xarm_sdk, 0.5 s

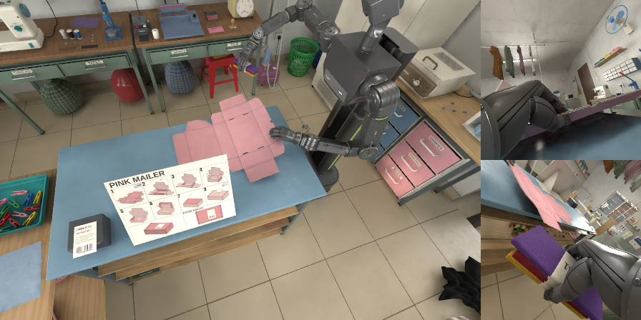R 426 -444 900, 11 8 -99, 81 57 13, 51, tips 13 5 105, 18 68 106, 4 69 105, -10 68 102, -23 70 92. L 455 60 893, 57 -67 -48, -64 1 -77, 0, tips 11 -27 105, 17 -38 104, 3 -41 105, -10 -42 102, -23 -41 92. Base. Camera 894 706 1777, -22 -49 -84, -95 31 6
right.set_servo_cartesian([426.0, -443.7, 900.2, 172.3, 0.0, 125.1])
right.set_gripper_position(541)
right.move_thumb(12.9, 4.5, 104.6)
right.move_index(17.6, 68.1, 105.5)
right.move_middle(4.0, 68.7, 105.1)
right.move_ring(-10.4, 67.9, 102.3)
right.move_little(-23.4, 70.0, 91.9)
left.set_servo_cartesian([454.5, 60.5, 893.1, -122.2, -25.2, -124.6])
left.set_gripper_position(0)
left.move_thumb(11.4, -27.4, 105.1)
left.move_index(17.1, -38.1, 104.1)
left.move_middle(2.9, -40.8, 105.3)
left.move_ring(-10.1, -42.1, 102.4)
left.move_little(-23.0, -41.1, 91.7)
base.move(0.0, 0.0, 0.0)

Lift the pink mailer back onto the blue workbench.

right.set_servo_cartesian([426.0, -443.7, 900.5, 172.3, 0.0, 125.1])
right.set_gripper_position(381)
right.move_thumb(12.6, 23.4, 103.5)
right.move_index(17.3, 58.0, 104.3)
right.move_middle(3.8, 64.7, 104.1)
right.move_ring(-10.1, 63.9, 101.5)
left.set_servo_cartesian([454.0, 62.6, 863.7, -126.8, -28.5, -122.6])
left.set_gripper_position(150)
left.move_thumb(12.4, -21.1, 104.0)
left.move_index(16.9, -52.0, 104.6)
left.move_middle(1.1, -53.5, 105.4)
left.move_ring(-10.3, -53.0, 102.4)
left.move_little(-23.5, -54.3, 91.8)
base.move(0.1, 0.2, 0.0)
